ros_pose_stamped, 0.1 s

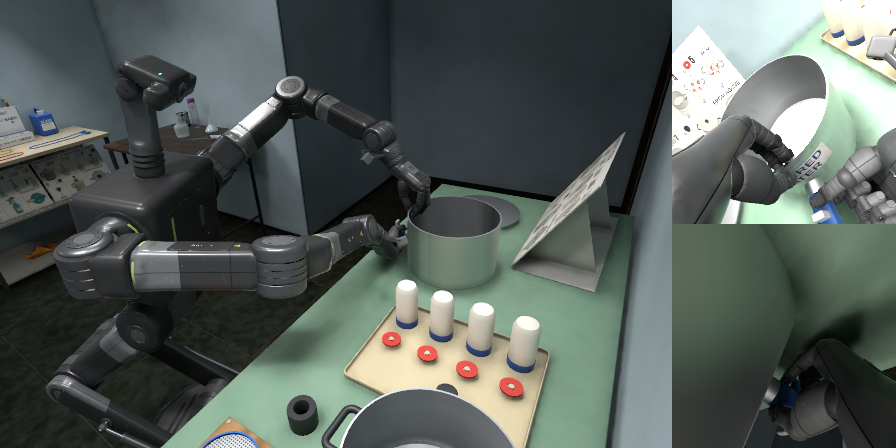R 567 288 61, 40 92 -1, 0 -1 -100, 9, tips 15 31 124, 16 65 125, 6 45 62, -10 43 56, -22 42 51. L 597 281 134, 1 0 -100, -91 41 -1, 0, tips 15 -40 124, 24 -52 125, 6 -52 125, -10 -43 56, -22 -42 51. Base. Camera 622 -703 641, -21 85 -48, 98 19 -8
right_pose: {position: {x: 0.5675, y: 0.2879, z: 0.0614}, orientation: {x: -0.695, y: 0.146, z: -0.144, w: 0.689}}
right_gripper: {position: 0.0090}
right_thumb: {thumb_x: 0.0147, thumb_y: 0.0311, thumb_z: 0.1237}
right_index: {index_x: 0.0158, index_y: 0.0652, index_z: 0.1247}
right_middle: {middle_x: 0.0063, middle_y: 0.0449, middle_z: 0.0622}
right_ring: {ring_x: -0.0100, ring_y: 0.0431, ring_z: 0.0556}
right_little: {little_x: -0.0220, little_y: 0.0422, little_z: 0.0506}
left_pose: {position: {x: 0.5971, y: 0.2814, z: 0.1336}, orientation: {x: -0.545, y: 0.839, z: -0.002, w: 0.003}}
left_gripper: {position: 0.0000}
left_thumb: {thumb_x: 0.0147, thumb_y: -0.0402, thumb_z: 0.1243}
left_index: {index_x: 0.0242, index_y: -0.0517, index_z: 0.1245}
left_middle: {middle_x: 0.0056, middle_y: -0.0522, middle_z: 0.1252}
left_ring: {ring_x: -0.0098, ring_y: -0.0430, ring_z: 0.0559}
left_little: {little_x: -0.0218, little_y: -0.0416, little_z: 0.0508}
base: {forward: 0.0000, left: 0.0000, turn_left: 0.000}

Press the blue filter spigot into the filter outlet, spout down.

right_pose: {position: {x: 0.5629, y: 0.2910, z: 0.0610}, orientation: {x: -0.695, y: 0.144, z: -0.141, w: 0.690}}
right_gripper: {position: 0.0000}
right_thumb: {thumb_x: 0.0185, thumb_y: 0.0652, thumb_z: 0.1080}
right_index: {index_x: 0.0216, index_y: 0.0313, index_z: 0.1087}
right_ring: {ring_x: -0.0101, ring_y: 0.0434, ring_z: 0.0555}
right_little: {little_x: -0.0214, little_y: 0.0417, little_z: 0.0510}
left_pose: {position: {x: 0.5977, y: 0.2807, z: 0.1334}, orientation: {x: -0.545, y: 0.838, z: -0.001, w: 0.002}}
left_thumb: {thumb_x: 0.0198, thumb_y: -0.0757, thumb_z: 0.1049}
left_index: {index_x: 0.0206, index_y: -0.0390, index_z: 0.1186}
left_middle: {middle_x: 0.0046, middle_y: -0.0341, middle_z: 0.1140}
left_ring: {ring_x: -0.0100, ring_y: -0.0424, ring_z: 0.0557}
left_little: {little_x: -0.0211, little_y: -0.0407, little_z: 0.0515}
base: {forward: 0.0000, left: 0.0000, turn_left: 0.001}
